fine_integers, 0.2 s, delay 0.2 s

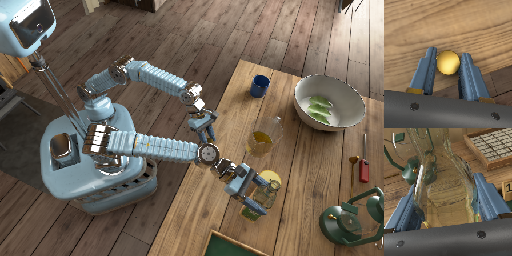R 511 -665 171, 56 -79 -26, -81 -58 0, 66. L 483 -339 20, 18 -56 -81, -95 -31 0, 32. Camera 209 -764 869, 23 50 -84, 93 -37 3
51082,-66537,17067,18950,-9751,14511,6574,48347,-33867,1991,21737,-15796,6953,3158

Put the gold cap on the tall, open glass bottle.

51056,-66202,18856,19032,-9589,14470,5582,48302,-33752,4326,21708,-15797,7043,0
